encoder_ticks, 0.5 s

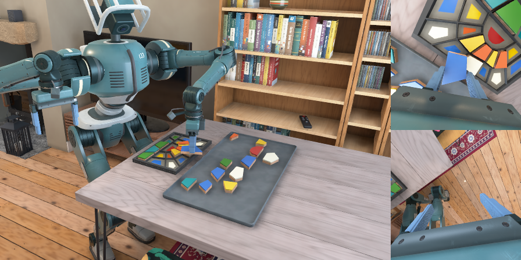R joints 122 96 -97 136 -74 109 -137, 260 -362 207, 0 0 -100, 0 -100 0, 110. L joints 100 25 -111 102 -85 72 -62, 433 77 61, 0 0 -100, -69 72 0, 52. Torso joints 261. Base. Camera 1280 -700 621, -67 63 -39, 67 74 2
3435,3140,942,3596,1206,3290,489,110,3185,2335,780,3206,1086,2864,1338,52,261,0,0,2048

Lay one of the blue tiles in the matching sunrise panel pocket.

3437,3138,944,3595,1209,3292,491,110,3163,2135,811,3185,1082,2856,1272,42,259,0,0,2048
